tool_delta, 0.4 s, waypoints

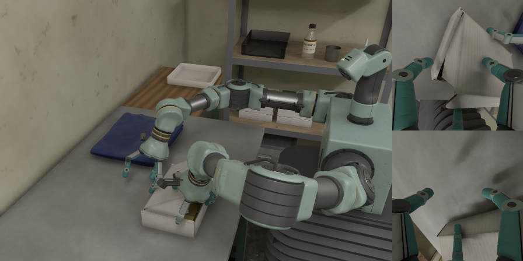R -166 751 980, -36 90 -26, 93 38 1, 104, tips 0 -60 146, 52 30 147, -52 30 147. L -19 707 819, -20 90 39, -59 -43 68, 102, tips 0 60 147, 52 -30 147, -50 -28 147. Base. Camera 1657, 0 50 87, 100 -1 0

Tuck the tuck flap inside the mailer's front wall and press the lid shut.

R500500500500500500502t500499501i500500500m499503500 L492495485514492495501t500500500i500500500m498499500 B500500500
